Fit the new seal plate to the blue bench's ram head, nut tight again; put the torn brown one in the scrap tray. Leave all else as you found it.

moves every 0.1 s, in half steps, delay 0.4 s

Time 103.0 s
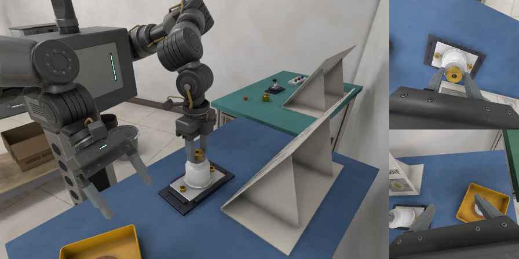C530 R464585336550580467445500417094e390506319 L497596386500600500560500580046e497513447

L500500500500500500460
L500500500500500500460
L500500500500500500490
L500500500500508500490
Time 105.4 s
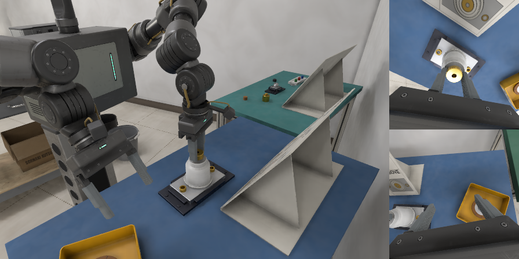C530 R463585336550580466445500417094e390506319 L497596386500600500436500423035e491503446

L500500497500622500500e501500502
L500500497500620500500e501502502
L499500498500620500500e503504500
L499500498500620500500e501500502
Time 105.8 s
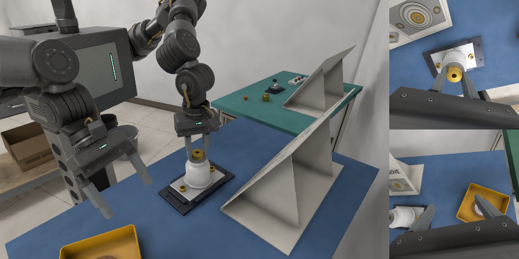C530 R463585336550580466445500417094e390506319 L497596386500600500400500496035e491503446

L499500498500622500500e498498501
L499500498500622500500e497496500
L499500498500622500500
L499500498500616500500
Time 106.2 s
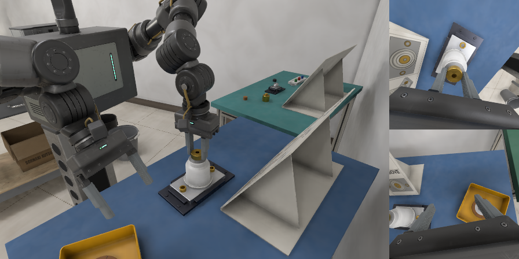C530 R464585336550580466445500417094e390506319 L497596386500600500429500571035e491503446

L499500498500576500500
hold
hold
hold
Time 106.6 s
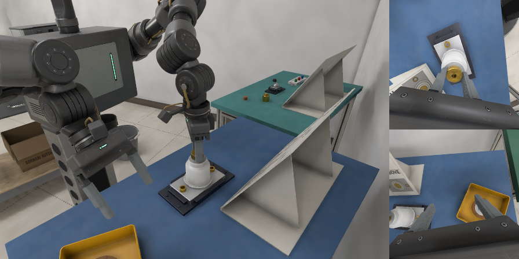C530 R464585336550580466445500417094e390506319 L497596386500600500504500600035e489501446

L499500498500500500511
hold
hold
hold
L500500503500490500500
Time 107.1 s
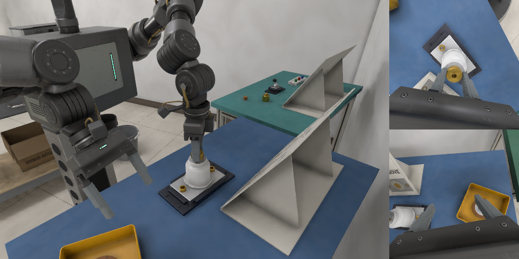C530 R464585336550580466445500417094e390506319 L497596386500600500518500598035e488500446

L500500503500452500500
L501500502500410500500
L500500500500386500500
L500500500500382500500
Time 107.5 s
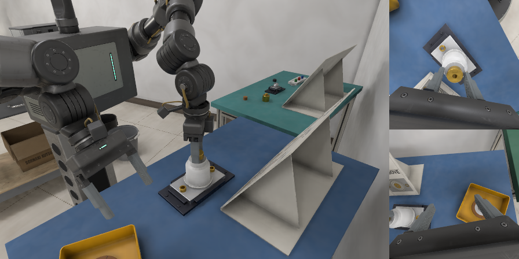C530 R463585336550580467445500417094e390506319 L497596386500600500518500598046e488500446

L500500500500378500500
L501500502500378500500
L501500502500380500500
L500500500500380500500
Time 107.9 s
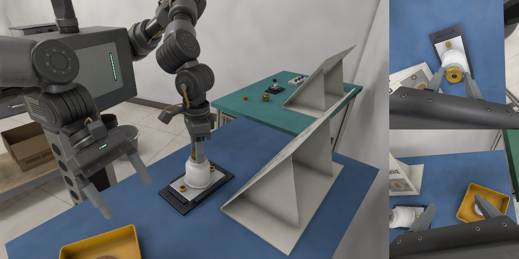C530 R463585336550580466445500417094e390506319 L497596386500600500459500591046e492505446

L500500500500380500500e507516499
L500500500500380500500e503506500
L498500501500380500500e500500500
L498500501500378500500e500500500
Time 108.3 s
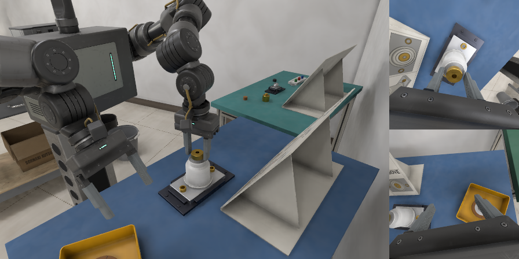C530 R463585336550580467445500417094e390506319 L497596386500600500405500531046e496510446

L500500500500378500500e499500498
L500500500500378500500e500500500
L500500500500380500500e500500500
L498500501500380500500e500500500
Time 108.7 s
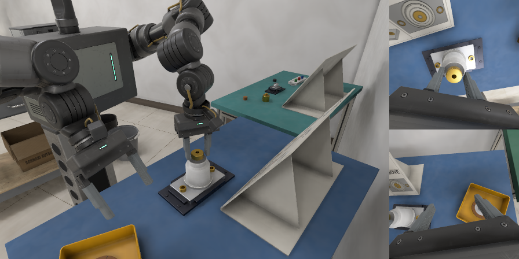C530 R463585336550580467445500417094e390506319 L497596386500600500413500451046e496511446

L498500501500380500500e500500500
L500500500500380500500e499500498
L501500502500380500500e497494500
L501500502500378500500
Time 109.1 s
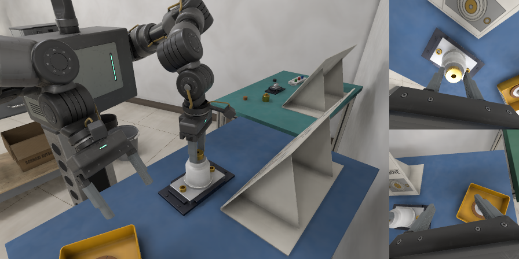C530 R463585336550580467445500417094e390506319 L497597386500600500478500402046e496511446

L498498501500378500500e500500500
L500500500500378500500e497498500
L500498500500380500500e499500498
L500500500500380500500e501502502
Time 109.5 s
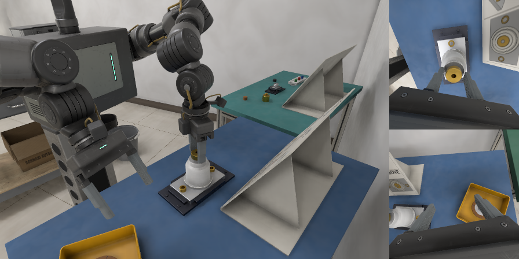C530 R463585336550580467445500417094e390506319 L497597386500600500557500418046e496511447

L500500500500380500500e500500500
L500500500500380500500e502506499
L498500501500378500500e504506502
L500500500498386501500e505504504
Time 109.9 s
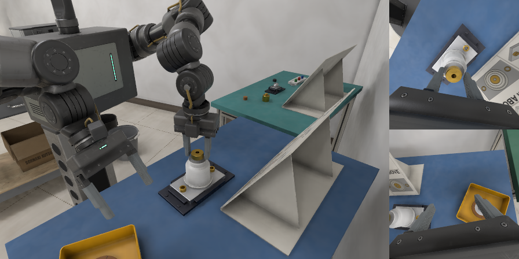C530 R463585336550580467445500417094e390506319 L497596386500600500599500487046e496511446

L500498500500424500500
hold
L500500500500494500500
hold
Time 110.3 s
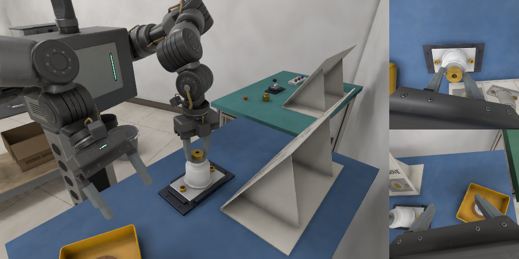C530 R463585336550580467445500417094e390506319 L497597386500600500576500565046e496512446

hold
L500500503500500500460
L498500501500500500460
L500500500500500500460
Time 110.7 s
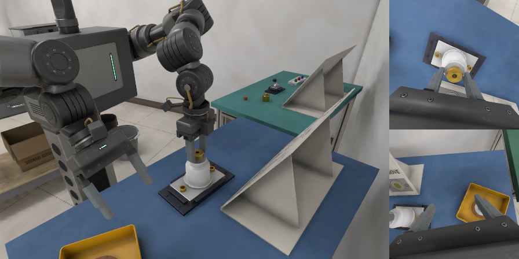C530 R463585336550580467445500417094e390506319 L497596386500600500559500581046e496513446

L500500500500500500462
hold
hold
L500500500500526500500
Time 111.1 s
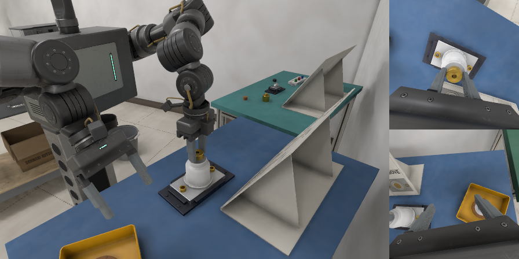C530 R463585336550580466445500417094e390506319 L497597386500600500559500581035e497513446

L500500500500570500500
L500500500500606500500
L500500500500618500500e484472499
L500500500500620500500
L500500500500620500500
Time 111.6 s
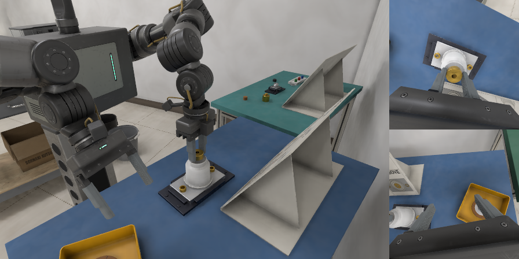C530 R463585336550580466445500417094e390506319 L497597386500600500574500567035e496512446

L500500500500620500500e480470498
L500500500500620500500e485478497
L500500500500622500500e492490499
L500500500500622500500e497498500
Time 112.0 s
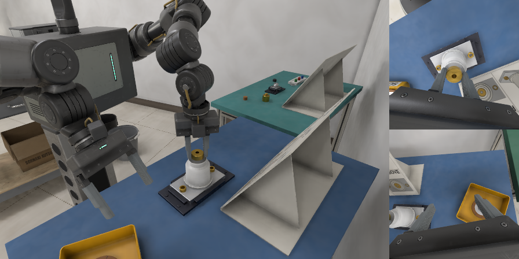C530 R463585336550580466445500417094e390506319 L497597386500600500600500491035e493506447

L500500500500622500500e497498500
L500500500500620500500e499500498
L500500500500620500500e499500498
L500500500500620500500e499498498
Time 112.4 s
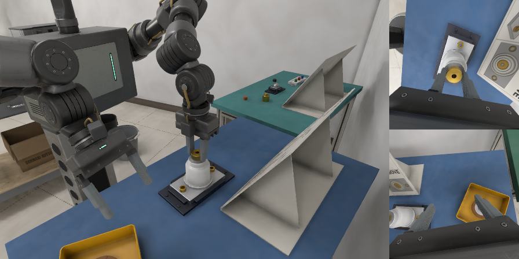C530 R463585336550580467445500417094e390506319 L497597386500600500561500421035e491503446

L500500500500622500500e499498498
L500500500500620500500e500500500
L500500500500620500500e503504500
L500500500500622500500e502504499
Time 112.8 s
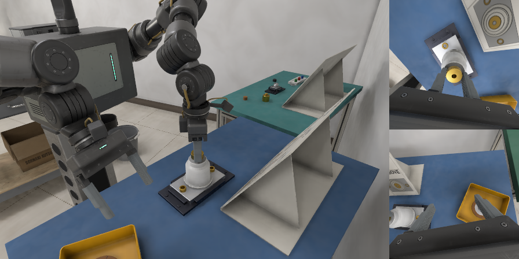C530 R463585336550580466445500417094e390506319 L497597386500600500482500402035e491503446

L500500500500620500500e500500500
L500500500500620500500e497498500
L500500500500622500500e500500500
L500500500500622500500e500500500
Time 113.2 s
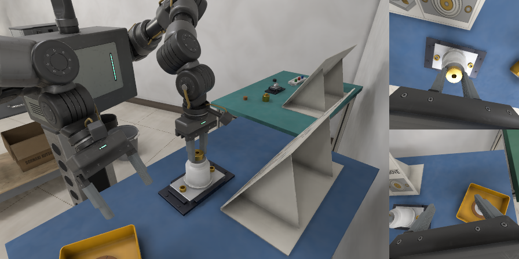C530 R463585336550580467445500417094e390506319 L497597386500600500415500447035e491503446

L500500500500622500500e498498501
L500500500500622500500e498498501
L500500500500620500500e501500502
L500500500500622500500e501500502
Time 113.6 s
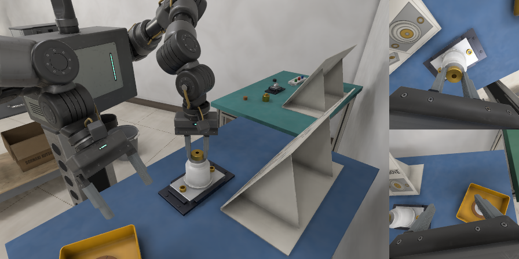C530 R463585336550580466445500417094e390506319 L497597386500600500404500527035e491503446

L500500500500622500500e497498500
L500500500500622500500
L500500500500596500500
L500498500500552500500
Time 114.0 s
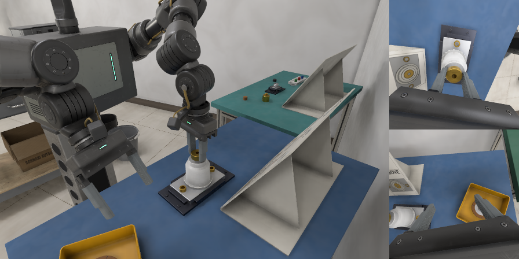C530 R463585336550580467445500417094e390506319 L497597386500600500455500589035e491503446

hold
hold
hold
hold
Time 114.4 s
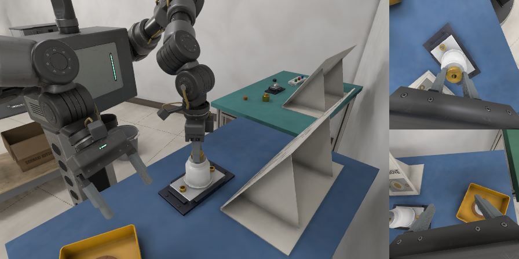C530 R463585336550580466445500417094e390506319 L497597386500600500517500599035e489501446

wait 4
L500496500500500500511
hold
hold
hold
L498502501500476500500
L500502500500432500500
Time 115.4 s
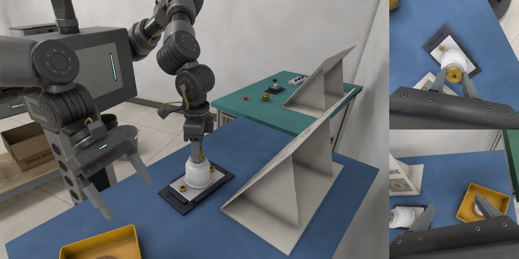C530 R464585336550580467445500417094e390506319 L497597386500600500518500598036e489501446

L500500500500396500500
L500500500500380500500
L500500500500378500500
L500500503500380500500
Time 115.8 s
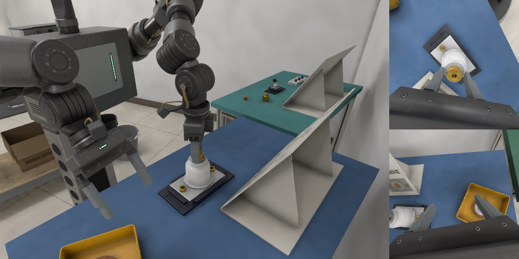C530 R463585336550580467445500417094e390506319 L497597386500600500507500600046e490502446

L501500502500380500500
L500500500500380500500
L500500500500380500500e509518498
L500500500500378500500e503506500
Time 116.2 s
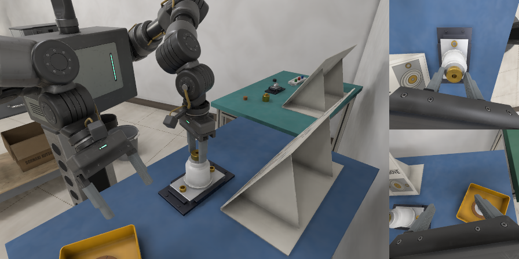C530 R463585336550580467445500417094e390506319 L497596386500600500433500574046e494507446

L498500501500378500500e501500502
L498500501500380500500e500500500
L500500500500380500500e499500498
L500500500500378500500e500502497
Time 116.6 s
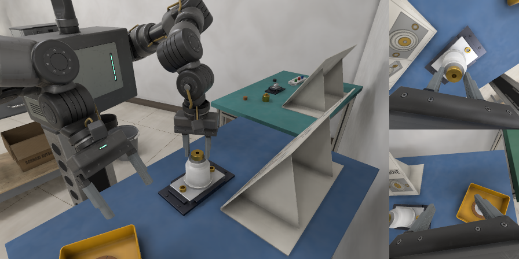C530 R464585336550580467445500417094e390506319 L497596386500600500400500501046e496511446

L500500500500378500500e499500498
L498500501500380500500e500500500
L498500501500380500500e499500498
L500498500500378500500e499498498
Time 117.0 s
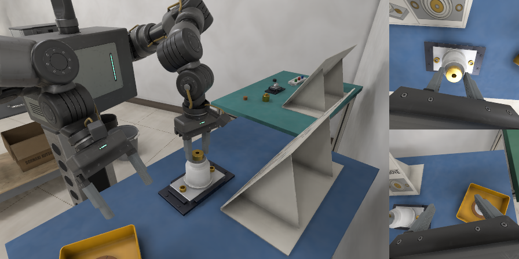C530 R463585336550580467445500417094e390506319 L497597386500600500432500426046e496511447

L500500500500378500500e499500498
L500500500500380500500e500502500
L500500500500380500500e500500500
L501500502500380500500e500500500
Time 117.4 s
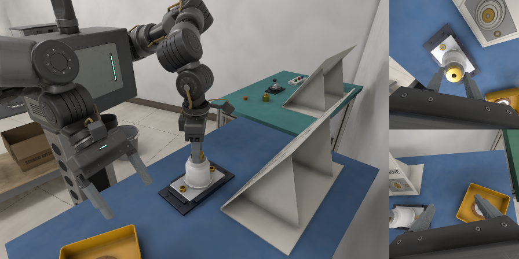C530 R463585336550580466445500417094e390506319 L497596386500600500509500400046e496511446

L500500503500378500500e500502497
L498500501500378500500e500500500
L500500500500380500500e498496501
L500500500500378500500
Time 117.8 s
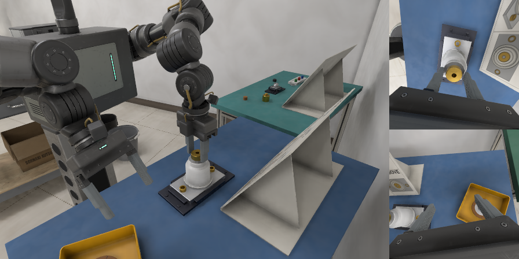C530 R463585336550580467445500417094e390506319 L497597386500600500580500439046e496511446

L500500500500378500500e504508502
L500500500500380500500e504506502
L501498502500406500500
L500498500498448501500
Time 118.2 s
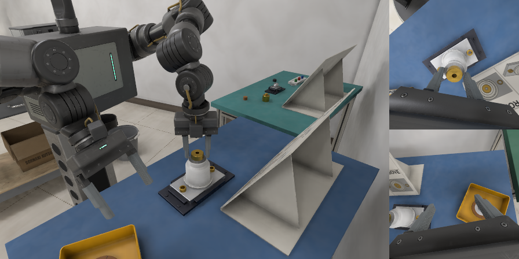C530 R463585336550580467445500417094e390506319 L497597386500600500598499518046e496512446

hold
L500500500500498500500
hold
L498500501500500500460
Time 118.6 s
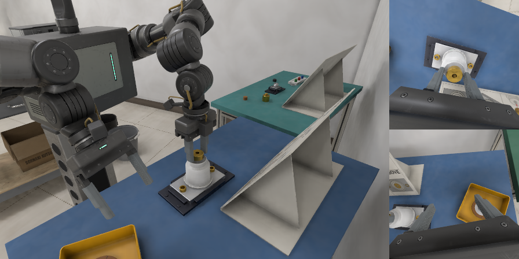C530 R463585336550580467445500417094e390506319 L497596386500600500562500579046e497513446

L500500500500500500460
L500500500500500500460
L500500500500500500490
L500500500500508500490
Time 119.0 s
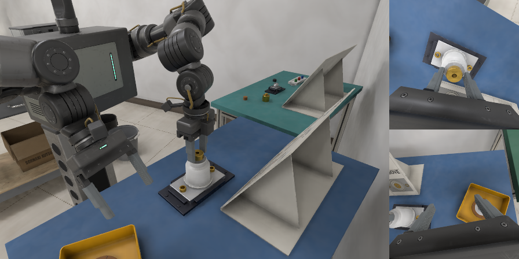C530 R463585336550580467445500417094e390506319 L497597386500600500559500581046e497513446

L500500500500548500490
L500500500500590500500e488476501
L500500500500614500500
L500500500500620500500
